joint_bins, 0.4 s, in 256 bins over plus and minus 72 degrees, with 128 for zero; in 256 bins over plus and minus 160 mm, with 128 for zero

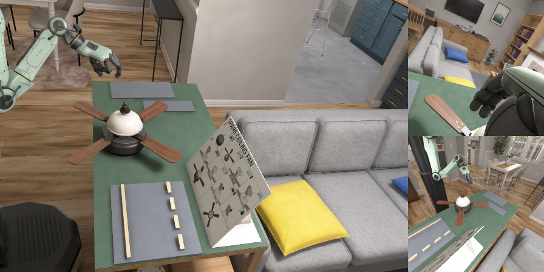R joints -31 -10 142 -41 -94 52, 469 81 277, 32 3 -95, 79 -56 25, 59, tips 19 17 149, 31 95 149, 9 96 150, -13 48 79. Torso joints 804. Base. Camera 172 -1248 1014, 43 68 -60, 89 -42 16

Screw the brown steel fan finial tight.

118 137 122 122 122 132 132 128 128 128 128 128 128 128 128 128 128 128 128 128 128 128 128
